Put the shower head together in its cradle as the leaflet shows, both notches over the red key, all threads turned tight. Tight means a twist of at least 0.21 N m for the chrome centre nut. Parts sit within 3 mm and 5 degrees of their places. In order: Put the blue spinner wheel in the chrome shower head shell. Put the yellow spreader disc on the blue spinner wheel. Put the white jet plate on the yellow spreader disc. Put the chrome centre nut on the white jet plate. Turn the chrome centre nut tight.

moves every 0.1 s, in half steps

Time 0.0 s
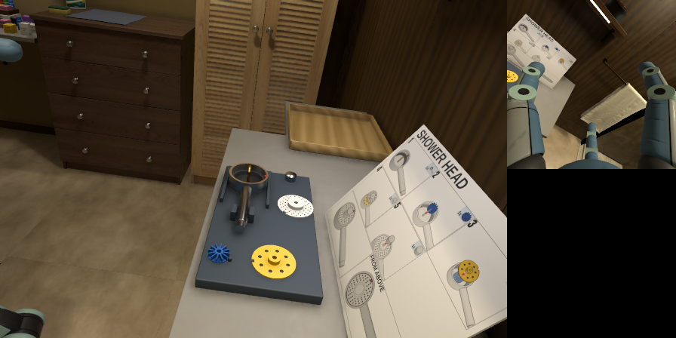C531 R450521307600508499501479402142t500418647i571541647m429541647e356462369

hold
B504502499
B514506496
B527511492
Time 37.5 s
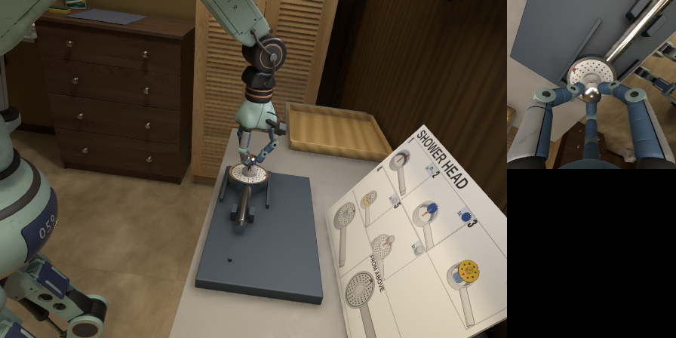C531 R511607436500600500400500493023t500480646i517510646m483509646e449488411

hold
hold
hold
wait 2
R502502501
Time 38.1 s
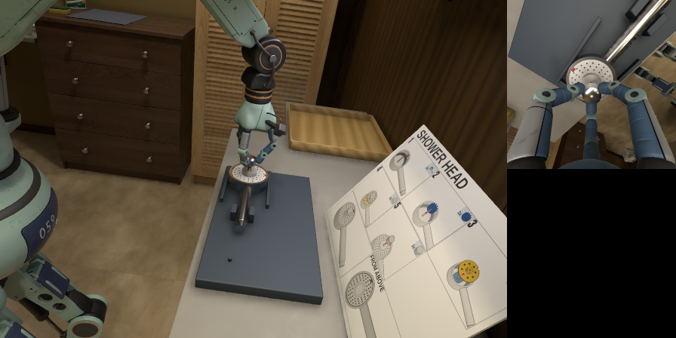C531 R511607436500600500400500493023t500480646i517510646m483509646e449488411

R503504499m515490492
R503506499
R503508499
R502510501
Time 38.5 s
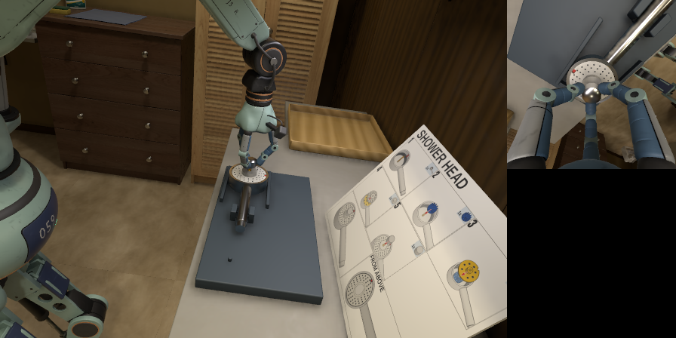C531 R511609436500600500400500492023t500480646i517510646m483509646e450489411

R500510500
R500510500
R500510500
R500508500
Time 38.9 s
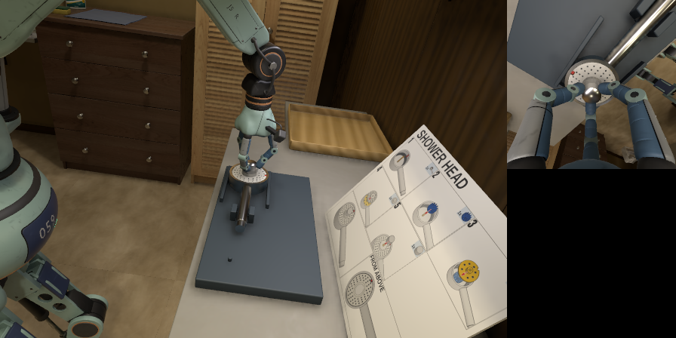C531 R511611436500600500400500493023t500480646i517510646m483509646e450490412

hold
hold
R500502500500522500500
R500502500500550500500
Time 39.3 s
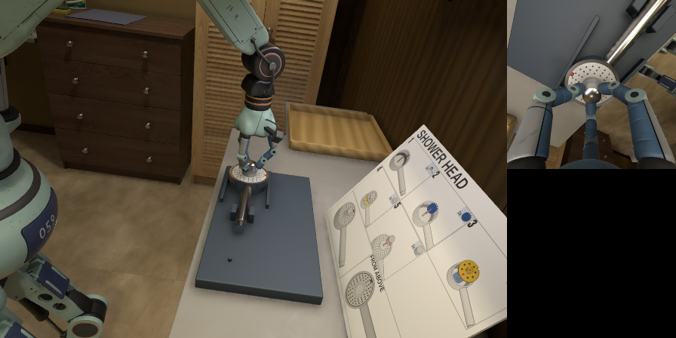C531 R511611436500600500400500504023t500480646i517510646m483509646e450490412

R501502498502580501500
R501502498502602501500
R499502497502614501500
R498504499501614503500
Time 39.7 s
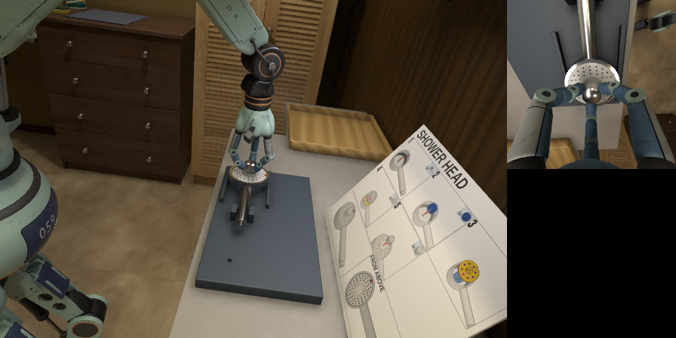C531 R511611436501600500430500572023t500481646i517510646m483509647e450490411

R498504499501614503500i486491492m516491491
R498502499502614501500
R498502499502614501500
R498504499502614501500
